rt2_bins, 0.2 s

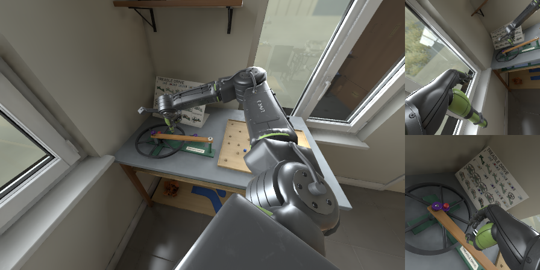R 562 -366 167, -1 -2 -100, 76 -65 1, 19, tips 15 31 124, 23 66 125, 6 65 125, -10 40 66, -21 39 59. L 207 271 499, 24 -11 -97, -87 43 -26, 96, tips 15 12 123, 21 -106 124, 4 -106 125, -13 -107 122, -28 -104 102. Base. Head -48 42. Camera 77 -62 617, 50 -55 -67, -74 -67 0

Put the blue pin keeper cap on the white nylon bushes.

0 98 104 128 129 128 136 191 128 128 128 128 128 128 128 128 128 128 128 128 128 128 128 128 128 128 128 128 128 0 128 128 128 128 128 128 128 128 128 128 128 128 128 128 128 128 128 128 128 128
